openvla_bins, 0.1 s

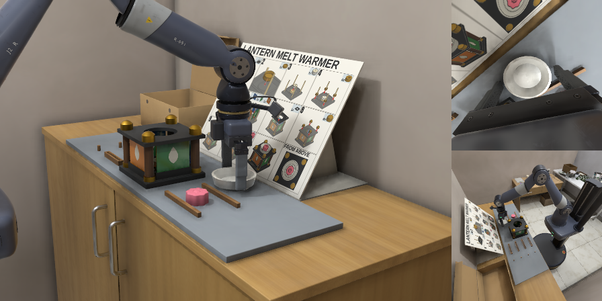R 16 48 1155, 0 96 28, 22 27 -94, 110. Base. Camera 414, 1 -96 -29

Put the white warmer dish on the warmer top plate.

128 128 128 128 127 128 199 128 128 128
